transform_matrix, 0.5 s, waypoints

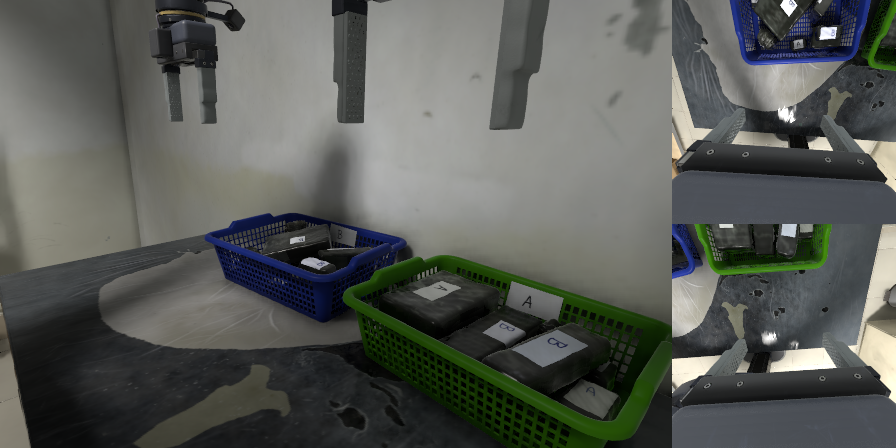R 427 -266 341, 0 0 -100, 0 -100 0, 110. L 465 181 330, 0 0 -100, 0 -100 0, 110. Camera 210 -426 337, 65 71 -28, 74 -67 1
right matrix: 1.000 0.000 -0.002 0.427 0.000 -1.000 0.000 -0.266 -0.002 0.000 -1.000 0.341; gripper: 0.110
left matrix: 1.000 0.000 -0.001 0.465 0.000 -1.000 0.000 0.181 -0.001 0.000 -1.000 0.330; gripper: 0.110

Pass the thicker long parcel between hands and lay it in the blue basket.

right matrix: 1.000 0.000 -0.002 0.459 0.000 -1.000 0.000 -0.268 -0.002 0.000 -1.000 0.321; gripper: 0.064
left matrix: 0.992 -0.129 0.011 0.472 -0.128 -0.992 -0.003 0.175 0.011 0.002 -1.000 0.328; gripper: 0.078
